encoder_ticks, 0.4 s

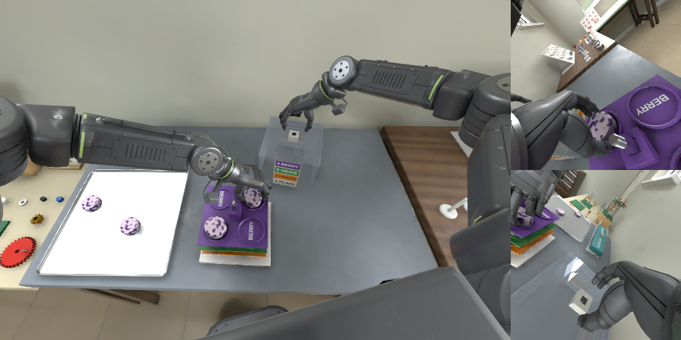R joints 90 52 -107 75 126 -48 -55, 589 -260 189, 0 0 -100, 46 89 0, 53, tips 13 7 105, 20 72 106, 6 72 105, -8 34 55, -18 33 50. L joints 97 13 -124 99 111 -21 -27, 415 -82 138, 0 0 -100, 8 100 0, 45, tips 13 -12 104, 20 -69 106, 5 -69 106, -9 -35 51, -18 -33 46. Torso joints 833. Base. Camera 127 -20 655, 58 -14 -80, -24 -97 0
3077,2635,829,2905,3478,1502,1417,53,13,7,105,20,72,106,6,72,105,-8,34,55,-18,33,50,3150,2194,638,3173,3307,1804,1745,45,13,-12,104,20,-69,106,5,-69,106,-9,-35,51,-18,-33,46,833,0,0,2048

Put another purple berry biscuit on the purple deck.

3077,2636,828,2906,3477,1503,1418,53,13,6,104,20,72,106,5,72,105,-8,34,55,-18,33,50,3195,2228,666,3209,3337,1765,1739,65,13,2,104,20,-81,106,5,-80,106,-9,-35,53,-18,-33,47,834,0,0,2048
